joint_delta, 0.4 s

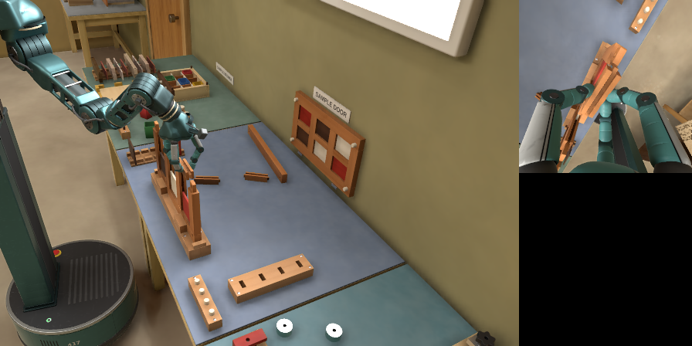R joints 55 65 67 32 -102 130, 468 -464 270, 1 -13 -99, -99 -14 1, 15, tips 0 -28 153, 9 5 147, -8 5 147. Torso joints 652. Base. Camera 356 -1456 939, 27 78 -57, 95 -30 4

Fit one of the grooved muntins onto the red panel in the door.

R509532410522514499485t500534481i501484497m502483495 B500500500
